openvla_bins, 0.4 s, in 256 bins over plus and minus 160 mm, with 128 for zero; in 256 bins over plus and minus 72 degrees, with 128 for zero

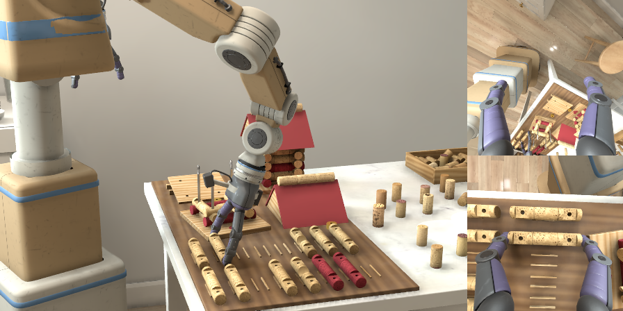R -26 182 1569, -35 92 18, -23 -27 93, 113, tips 0 -65 147, 0 64 148. L -353 -201 2030, 1 96 29, 68 -22 70, 126, tips 0 75 146, 0 -74 147. Base. Camera 658, -1 -96 -29

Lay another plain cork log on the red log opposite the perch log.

127 76 116 129 134 130 200 128 129 127 128 127 127 128 128 128 128 128 128 255 128 128 128 128 128 128 128 128 128
